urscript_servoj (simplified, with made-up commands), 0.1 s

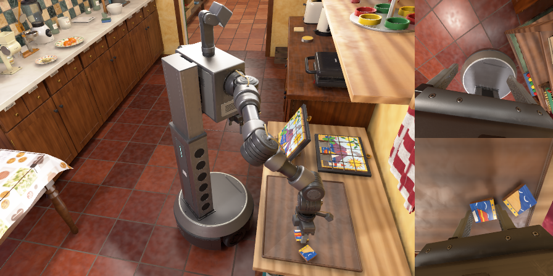R joints 88 126 -125 85 -54 4 -98, -21 -737 748, 0 0 -100, -54 -84 0, 51. L joints -10 5 -31 116 -2 -105 33, 294 116 643, 0 0 -100, 0 -100 0, 110. Torso joints 695. Base. Camera -652 -1136 1826, 39 68 -63, 83 -55 -7
right: servoj([1.5400, 2.2046, -2.1813, 1.4848, -0.9375, 0.0650, -1.7078])
right: rq_move(137)
left: servoj([-0.1667, 0.0914, -0.5421, 2.0165, -0.0332, -1.8271, 0.5810])
left: rq_move(0)
set_torso([0.695])
set_base([0.000, 0.000, 0.0000])

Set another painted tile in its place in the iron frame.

right: servoj([1.5401, 2.2048, -2.1812, 1.4859, -0.9377, 0.0644, -1.7070])
right: rq_move(153)
set_base([0.000, 0.000, 0.0002])
